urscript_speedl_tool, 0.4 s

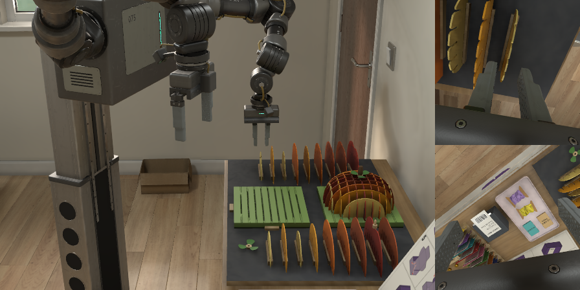R -54 439 1157, 0 100 0, 42 0 91, 110. L 131 758 1831, 0 100 0, -100 0 2, 26. Base. Camera 888, -1 39 92, 100 2 0

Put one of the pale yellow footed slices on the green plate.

speedl(in_tool([0.000, 0.000, 0.000, 0.00, 0.00, 0.00]), a=5) # right
rq_move(0) # right
speedl(in_tool([0.000, 0.002, 0.043, -0.02, 0.00, 0.00]), a=5) # left
rq_move(219) # left
set_base([0.000, 0.000, 0.000])
